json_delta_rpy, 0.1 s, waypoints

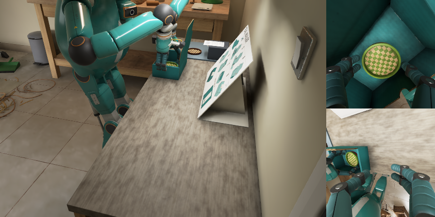R 390 -243 946, -6 38 -92, -1 -92 -38, 47, tips 0 -33 145, 12 31 146, -12 32 147. L 364 -6 835, 3 -1 -100, -78 -62 -2, 93, tips 0 56 145, 12 -54 146, -12 -54 146. Base. Camera 610 -1202 1383, -18 80 -57, 97 24 2

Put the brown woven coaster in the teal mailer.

{"right": {"position": {"x": 0.0, "y": -0.5, "z": 0.6}, "rotation": {"roll": -0.3, "pitch": -0.4, "yaw": 0.2}, "thumb": {"thumb_x": 0.0, "thumb_y": 0.0, "thumb_z": -0.1}, "index": {"index_x": 0.0, "index_y": 0.4, "index_z": 0.1}, "middle": {"middle_x": 0.0, "middle_y": 0.4, "middle_z": -0.4}}, "left": {"position": {"x": -1.3, "y": 0.1, "z": 20.0}, "rotation": {"roll": 0.0, "pitch": 0.4, "yaw": 0.0}, "thumb": {"thumb_x": 0.0, "thumb_y": -0.1, "thumb_z": 0.1}, "index": {"index_x": 0.0, "index_y": -0.4, "index_z": 0.0}, "middle": {"middle_x": 0.0, "middle_y": -0.4, "middle_z": 0.0}}, "base": {"forward": -0.5, "left": -0.3, "turn_left": 0.0}}
